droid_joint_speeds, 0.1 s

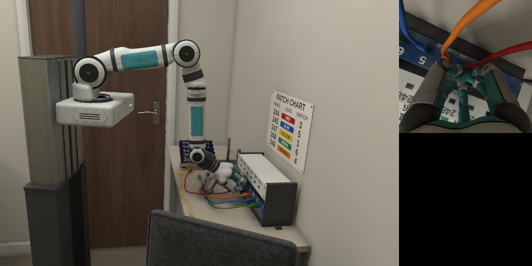R joints -8 70 107 3 -52 -64, 670 74 73, 82 7 -57, 17 92 36, 2, tips 0 -11 141, 13 7 142, 0 8 139, -8 1 138, 6 -2 130. Torso joints 868. Base. Camera 500 -1167 651, -2 96 -27, 100 4 5

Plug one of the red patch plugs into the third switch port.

[0.00, -0.02, 0.10, 0.00, -0.08, 0.01, 1.00, 0.000, -0.070, 0.050, 0.100, -0.020, 0.080, 0.060, 0.090, 0.080, -0.060, 0.080, 0.070, -0.089, -0.030, 0.060, 0.000, 0.000, 0.000, 0.00]
